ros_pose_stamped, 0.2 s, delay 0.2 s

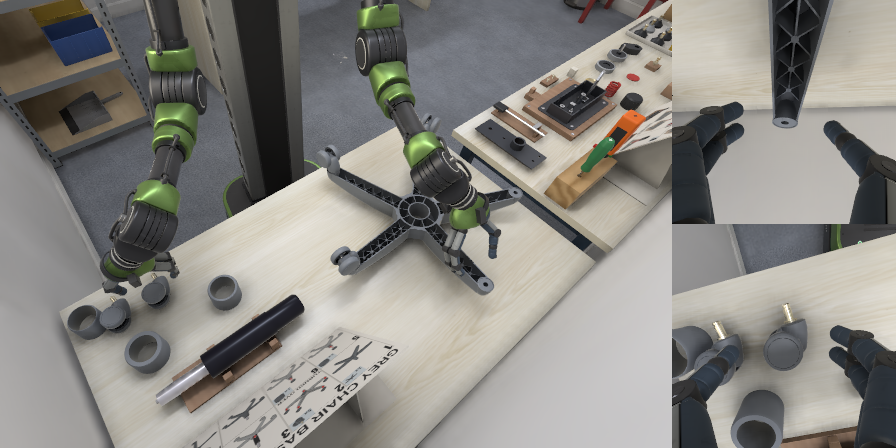R 469 -475 80, -21 -1 -98, -6 100 0, 89, tips 0 -54 145, 12 52 147, -12 53 147. L 752 193 126, 62 -2 -79, 2 100 0, 79, tips 0 49 146, 12 -47 147, -12 -48 147. Base. Camera 967 -295 855, -49 28 -83, 44 90 4
right_pose: {position: {x: 0.4686, y: -0.4755, z: 0.0804}, orientation: {x: 0.030, y: -0.994, z: 0.004, w: 0.104}}
right_gripper: {position: 0.0892}
right_thumb: {thumb_x: 0.0000, thumb_y: -0.0536, thumb_z: 0.1455}
right_index: {index_x: 0.0115, index_y: 0.0525, index_z: 0.1467}
right_middle: {middle_x: -0.0115, middle_y: 0.0530, middle_z: 0.1471}
left_pose: {position: {x: 0.7523, y: 0.1933, z: 0.1258}, orientation: {x: 0.011, y: 0.945, z: -0.005, w: 0.326}}
left_gripper: {position: 0.0791}
left_thumb: {thumb_x: 0.0000, thumb_y: 0.0488, thumb_z: 0.1456}
left_index: {index_x: 0.0115, index_y: -0.0473, index_z: 0.1469}
left_middle: {middle_x: -0.0115, middle_y: -0.0475, middle_z: 0.1467}
base: {forward: 0.0000, left: 0.0000, turn_left: 0.000}

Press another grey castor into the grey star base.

right_pose: {position: {x: 0.4686, y: -0.4750, z: 0.0567}, orientation: {x: 0.026, y: -0.986, z: 0.004, w: 0.163}}
right_gripper: {position: 0.0731}
right_thumb: {thumb_x: 0.0000, thumb_y: -0.0448, thumb_z: 0.1455}
right_index: {index_x: 0.0115, index_y: 0.0438, index_z: 0.1467}
right_middle: {middle_x: -0.0115, middle_y: 0.0453, middle_z: 0.1465}
left_pose: {position: {x: 0.7501, y: 0.1947, z: 0.0998}, orientation: {x: 0.004, y: 0.942, z: 0.007, w: 0.335}}
left_gripper: {position: 0.0629}
left_thumb: {thumb_x: 0.0000, thumb_y: 0.0400, thumb_z: 0.1456}
left_index: {index_x: 0.0115, index_y: -0.0393, index_z: 0.1469}
left_middle: {middle_x: -0.0115, middle_y: -0.0389, middle_z: 0.1467}
base: {forward: 0.0001, left: -0.0002, turn_left: 0.000}
